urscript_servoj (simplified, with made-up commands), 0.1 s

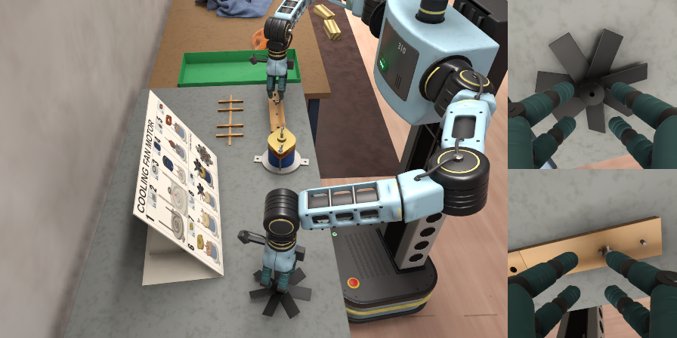R joints 91 72 -100 128 -95 83 -13, 376 -255 78, 0 1 -100, -36 -93 -1, 24, tips 18 -20 131, 19 20 131, -19 20 131, -19 -20 131. L joints 99 63 -113 79 -83 76 -105, 512 424 63, 0 0 -100, -49 -87 0, 32, tips 19 24 131, 19 -24 131, -19 -24 131, -19 24 131. Torso joints 715. Base. Camera 623 884 866, -10 -70 -70, -99 17 -3
right: servoj([1.5872, 1.2607, -1.7403, 2.2258, -1.6586, 1.4404, -0.2302])
right: rq_move(200)
right: set_thumb([0.018, -0.020, 0.131])
right: set_index([0.019, 0.020, 0.131])
right: set_middle([-0.019, 0.020, 0.131])
right: set_ring([-0.019, -0.020, 0.131])
left: servoj([1.7249, 1.1083, -1.9708, 1.3864, -1.4564, 1.3257, -1.8333])
left: rq_move(182)
left: set_thumb([0.019, 0.024, 0.131])
left: set_index([0.019, -0.024, 0.131])
left: set_middle([-0.019, -0.024, 0.131])
left: set_ring([-0.019, 0.024, 0.131])
set_torso([0.715])
set_base([0.000, 0.000, 0.0000])

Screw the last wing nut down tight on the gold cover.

right: servoj([1.5696, 1.3275, -1.7525, 2.2353, -1.6902, 1.4313, -0.4927])
left: servoj([1.7240, 1.1066, -1.9710, 1.3842, -1.4566, 1.3252, -1.8338])
set_base([0.000, 0.000, 0.0003])
